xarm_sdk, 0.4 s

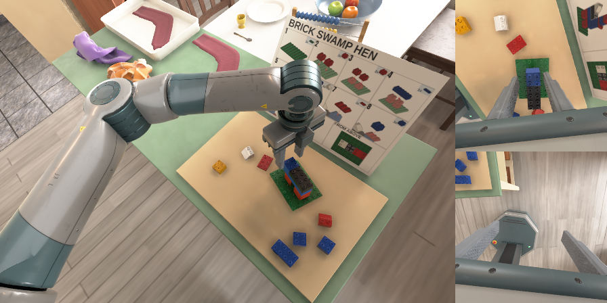R 449 -142 1127, 0 0 -100, 0 -100 0, 128. L 677 325 942, 0 0 -100, 100 -7 0, 50. Camera 444 119 1532, 17 47 -86, 81 -56 -15
right.set_servo_cartesian([449.5, -141.6, 1127.1, 180.0, 0.1, 0.0])
right.set_gripper_position(850)
left.set_servo_cartesian([676.5, 324.8, 942.1, -180.0, 0.2, 86.2])
left.set_gripper_position(329)

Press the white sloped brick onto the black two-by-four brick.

right.set_servo_cartesian([449.4, -141.1, 1127.1, 180.0, 0.1, 0.0])
left.set_servo_cartesian([665.1, 356.4, 942.3, -179.9, 0.2, 105.5])
